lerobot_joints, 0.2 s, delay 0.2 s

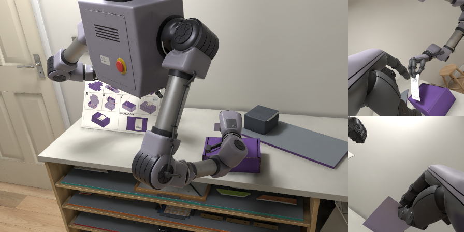R joints -41 4 109 -59 49 55, 284 -109 189, 61 59 -53, 38 37 85, 0, tips 15 40 123, 21 51 125, 5 50 124, -12 43 56, -28 40 51. L joints -34 51 122 -63 58 87, 230 166 259, 5 -57 -82, -8 81 -58, 38, tips 15 -10 124, 24 -82 126, 5 -44 74, -11 -40 66, -27 -38 60. Torso joints 634. Base. Camera -575 -852 829, 56 68 -47, 74 -67 -9
{"right_j1.pos": -40.8, "right_j2.pos": 4.2, "right_j3.pos": 108.7, "right_j4.pos": -58.8, "right_j5.pos": 49.5, "right_j6.pos": 55.2, "right_grip.pos": 0, "right_thumb_x.pos": 15.2, "right_thumb_y.pos": 40.0, "right_thumb_z.pos": 123.1, "right_index_x.pos": 20.7, "right_index_y.pos": 50.8, "right_index_z.pos": 125.2, "right_middle_x.pos": 5.0, "right_middle_y.pos": 50.3, "right_middle_z.pos": 124.5, "right_ring_x.pos": -11.8, "right_ring_y.pos": 42.9, "right_ring_z.pos": 55.8, "right_little_x.pos": -27.8, "right_little_y.pos": 40.4, "right_little_z.pos": 50.7, "left_j1.pos": -34.2, "left_j2.pos": 51.5, "left_j3.pos": 122.3, "left_j4.pos": -62.6, "left_j5.pos": 57.6, "left_j6.pos": 87.5, "left_grip.pos": 40, "left_thumb_x.pos": 14.7, "left_thumb_y.pos": -10.1, "left_thumb_z.pos": 124.3, "left_index_x.pos": 23.7, "left_index_y.pos": -82.5, "left_index_z.pos": 125.6, "left_middle_x.pos": 5.0, "left_middle_y.pos": -43.6, "left_middle_z.pos": 74.0, "left_ring_x.pos": -11.3, "left_ring_y.pos": -40.1, "left_ring_z.pos": 66.2, "left_little_x.pos": -27.1, "left_little_y.pos": -37.9, "left_little_z.pos": 59.8, "t1.pos": 634.4, "forward.pos": 0.0, "left.pos": 0.0, "turn_left.pos": 0.0}

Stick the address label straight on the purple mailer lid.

{"right_j1.pos": -38.7, "right_j2.pos": 5.7, "right_j3.pos": 103.4, "right_j4.pos": -47.4, "right_j5.pos": 47.9, "right_j6.pos": 46.1, "right_grip.pos": 0, "right_thumb_x.pos": 17.2, "right_thumb_y.pos": 51.4, "right_thumb_z.pos": 118.6, "right_index_x.pos": 19.8, "right_index_y.pos": 42.3, "right_index_z.pos": 121.8, "right_middle_x.pos": 5.0, "right_middle_y.pos": 44.8, "right_middle_z.pos": 121.0, "right_ring_x.pos": -11.7, "right_ring_y.pos": 42.9, "right_ring_z.pos": 55.8, "right_little_x.pos": -27.4, "right_little_y.pos": 39.7, "right_little_z.pos": 51.4, "left_j1.pos": -34.3, "left_j2.pos": 51.6, "left_j3.pos": 122.3, "left_j4.pos": -62.5, "left_j5.pos": 57.6, "left_j6.pos": 87.4, "left_grip.pos": 40, "left_thumb_x.pos": 15.2, "left_thumb_y.pos": -9.6, "left_thumb_z.pos": 124.6, "left_index_x.pos": 23.6, "left_index_y.pos": -82.5, "left_index_z.pos": 125.6, "left_middle_x.pos": 5.0, "left_middle_y.pos": -43.6, "left_middle_z.pos": 74.1, "left_ring_x.pos": -11.4, "left_ring_y.pos": -40.4, "left_ring_z.pos": 66.2, "left_little_x.pos": -27.1, "left_little_y.pos": -37.9, "left_little_z.pos": 59.8, "t1.pos": 634.5, "forward.pos": 0.0, "left.pos": 0.0, "turn_left.pos": 0.0}
